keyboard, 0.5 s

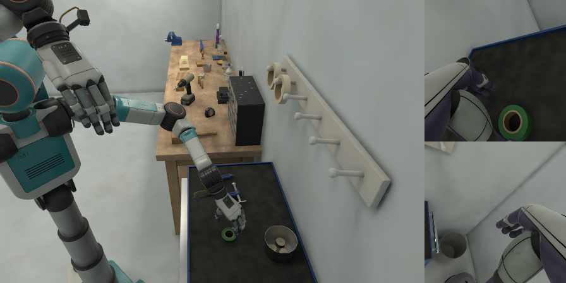R -227 274 457, 0 100 0, 75 0 -66, 93, tips 15 -10 122, 21 103 119, 4 105 123, -13 105 119, -28 101 98. L 57 908 655, 0 100 0, -75 0 66, 80, tips 15 0 122, 21 -95 122, 4 -96 123, -12 -96 120, -29 -95 102. Camera 988, 0 60 80, 100 1 0

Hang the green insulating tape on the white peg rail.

L> d1 f7 x1 thumb 0 -1 0 middle 0 1 0 ring 0 1 0
